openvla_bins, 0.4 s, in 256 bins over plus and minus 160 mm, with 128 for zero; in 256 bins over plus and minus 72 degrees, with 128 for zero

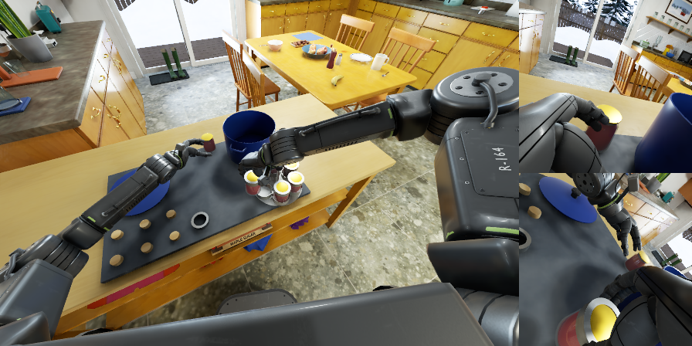R -23 16 565, 1 62 78, -80 -47 38, 48, tips 13 10 105, 20 69 105, 5 71 105, -8 36 47, -18 35 43. L -212 -96 691, 74 -7 67, 54 66 -53, 67, tips 13 0 104, 20 -79 106, 5 -79 106, -8 -34 56, -18 -33 50. Base. Camera 584, 0 -62 -79

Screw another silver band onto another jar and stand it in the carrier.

137 125 129 128 145 149 103 128 128 128 128 128 128 128 128 128 128 128 128 128 128 128 109 106 146 128 126 127 211 128 128 128 128 128 128 128 128 128 128 128 128 128 128 128 128 128 128
